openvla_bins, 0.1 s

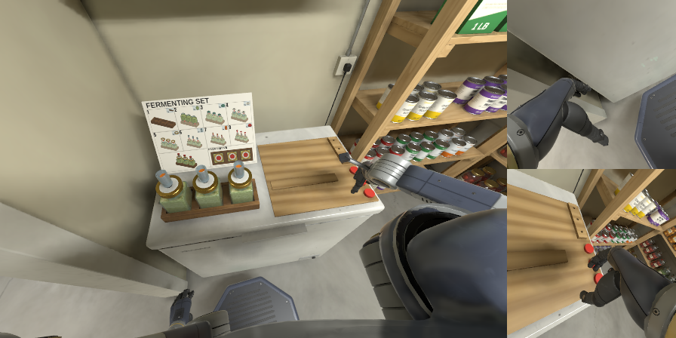R 376 54 651, 0 62 78, 56 -65 52, 52, tips 14 13 124, 23 80 125, 7 80 125, -10 40 66, -22 39 59. L -264 595 756, 0 62 79, 24 76 -60, 96, tips 15 12 123, 21 -106 124, 4 -106 125, -13 -107 122, -28 -104 102. Base. Head -14 52. Camera 1483, 0 -62 -78

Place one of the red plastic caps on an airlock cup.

145 132 134 128 133 134 139 128 128 128 128 128 128 128 128 128 128 128 128 128 128 128 128 128 128 128 128 128 255 128 128 128 128 128 128 128 128 128 128 128 128 128 128 128 128 128 128 128 128
